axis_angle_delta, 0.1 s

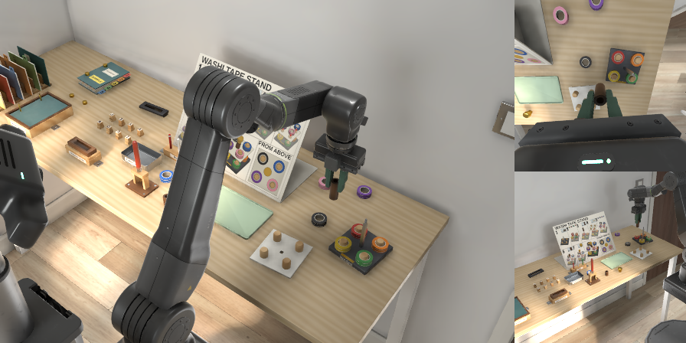R 604 -66 197, 0 0 -100, 9 -100 0, 21. Base. Camera -324 -536 1126, 60 46 -66, 61 -79 1

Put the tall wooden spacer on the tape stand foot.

position: 1.2 -5.9 0.6; rotation: -0.98 -0.16 -0.10 0.4; gripper: 1.5
base: 0.0 0.0 0.0
